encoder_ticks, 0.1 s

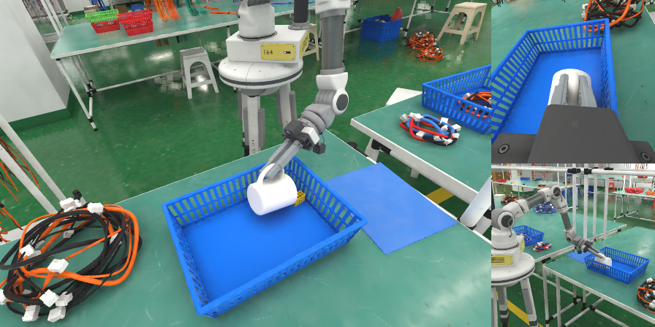R joints -44 68 -5 96 80 -59 2, 578 195 112, 80 -46 -39, -58 -76 -29, 14. Torso joints 365. Camera 1003 325 510, -71 -31 -64, -33 94 -8
1547,2818,1992,3140,2961,1377,2066,14,365

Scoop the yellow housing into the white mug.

1535,2851,2000,3055,3036,1332,1923,0,365
